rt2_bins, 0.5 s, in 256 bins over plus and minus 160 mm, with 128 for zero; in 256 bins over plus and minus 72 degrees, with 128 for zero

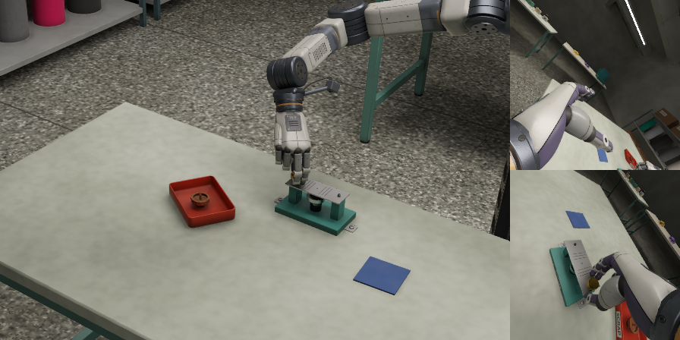R 387 -586 89, 0 0 -100, 94 35 0, 34, tips 15 22 124, 23 71 126, 6 71 126, -10 40 66, -22 39 59. L 633 83 284, -8 -100 0, -99 8 -7, 96, tips 15 12 123, 21 -106 124, 4 -106 125, -13 -107 122, -28 -104 102. Base. Camera 1983 -362 1082, -84 -17 -52, -22 97 4

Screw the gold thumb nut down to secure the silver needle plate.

0 129 128 128 128 128 196 164 128 128 128 128 128 128 128 128 128 128 128 128 129 128 128 128 128 128 128 128 128 0 128 128 128 128 128 128 128 128 128 128 128 128 128 128 128 128 128 128
